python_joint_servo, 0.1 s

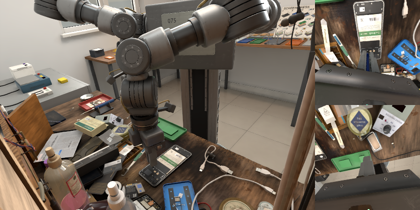R joints 112 18 -111 136 -66 5 50, 367 -140 92, 0 0 -100, -42 -91 0, 0. L joints 99 -7 -113 67 -71 17 123, 570 -5 45, 1 0 -100, 67 74 1, 8. Torso joints 619. Base. Camera 915 199 425, -80 -38 -47, -37 92 -11
right.servo_j([1.954, 0.314, -1.940, 2.376, -1.145, 0.083, 0.877])
right.gripper.move(0.000)
left.servo_j([1.726, -0.117, -1.969, 1.173, -1.243, 0.294, 2.148])
left.gripper.move(0.008)
torso.move(0.619)
base.move(0.000, 0.000, 0.000)

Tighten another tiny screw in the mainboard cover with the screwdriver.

left.servo_j([1.702, -0.108, -1.922, 1.156, -1.281, 0.263, 2.425])
left.gripper.move(0.000)
